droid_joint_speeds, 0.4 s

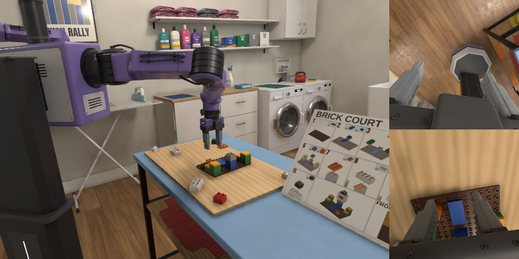R joints 93 98 63 111 58 80 -55, 363 -485 87, 0 0 -100, 73 -68 0, 55. L joints 153 49 36 102 -23 -102 64, 477 293 387, 0 0 -100, 0 -100 0, 94. Torso joints 816. Camera -642 -679 444, 93 25 -27, 24 -97 -6

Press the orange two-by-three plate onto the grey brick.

[-0.07, -0.89, -0.03, -1.02, 0.56, -0.17, -0.19, 0.35, 0.01, 0.01, 0.00, 0.01, 0.00, 0.00, 0.00, 0.00, 0.000]
